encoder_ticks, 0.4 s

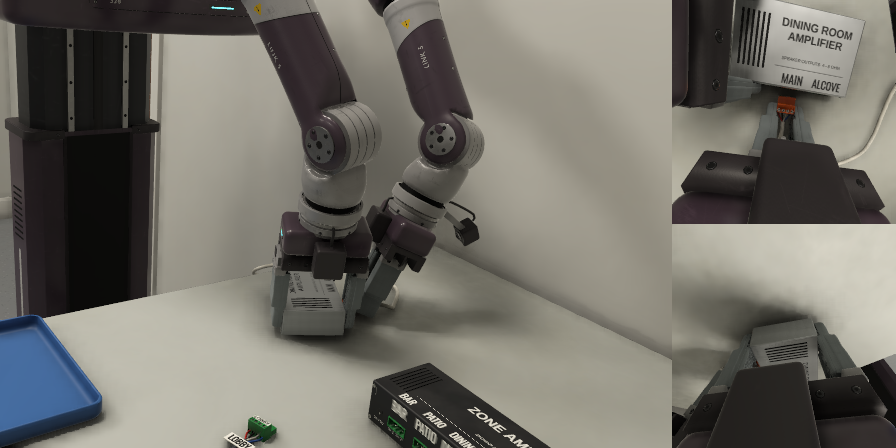R joints -16 87 7 50 11 44 41, 514 -31 825, -15 9 -98, -55 -84 1, 74. L joints -8 89 8 46 -155 -48 45, 515 56 820, -20 -30 -94, -83 56 0, 19. Torso joints 857. Camera 1034 -545 1196, -66 68 -33, 68 72 11
1868,3039,2125,2613,2169,2547,2515,74,1960,3065,2138,2576,287,1497,2560,19,857

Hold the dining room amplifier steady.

1868,3038,2125,2614,2172,2546,2513,64,1949,3054,2147,2589,296,1509,2561,0,857
